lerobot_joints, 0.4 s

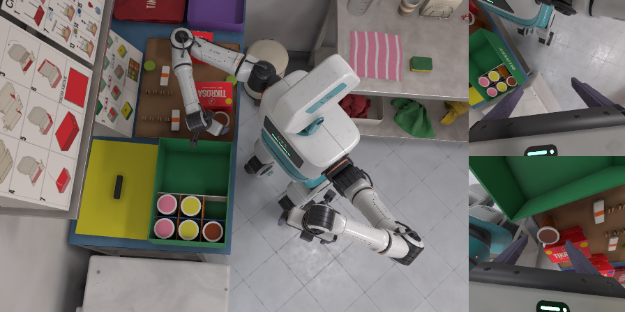R joints 102 62 -102 131 -68 101 48, 237 -271 189, -39 -13 -91, 35 -94 -2, 98. L joints 161 52 -114 102 -41 115 -98, 298 273 494, 0 0 -100, -50 87 0, 128. Torso joints 396. Base. Camera 594 260 1836, -19 -22 -96, -80 60 3
{"right_j1.pos": 101.5, "right_j2.pos": 62.4, "right_j3.pos": -102.0, "right_j4.pos": 131.3, "right_j5.pos": -68.4, "right_j6.pos": 101.0, "right_j7.pos": 48.4, "right_grip.pos": 77, "left_j1.pos": 161.3, "left_j2.pos": 51.9, "left_j3.pos": -113.9, "left_j4.pos": 101.7, "left_j5.pos": -40.9, "left_j6.pos": 114.9, "left_j7.pos": -98.1, "left_grip.pos": 100, "t1.pos": 396.2, "forward.pos": 0.0, "left.pos": 0.0, "turn_left.pos": 0.0}

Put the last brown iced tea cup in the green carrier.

{"right_j1.pos": 99.2, "right_j2.pos": 65.3, "right_j3.pos": -103.8, "right_j4.pos": 133.8, "right_j5.pos": -71.9, "right_j6.pos": 99.8, "right_j7.pos": 48.9, "right_grip.pos": 77, "left_j1.pos": 161.3, "left_j2.pos": 51.9, "left_j3.pos": -113.8, "left_j4.pos": 101.8, "left_j5.pos": -40.9, "left_j6.pos": 114.9, "left_j7.pos": -98.1, "left_grip.pos": 100, "t1.pos": 396.3, "forward.pos": 0.0, "left.pos": 0.0, "turn_left.pos": 0.0}
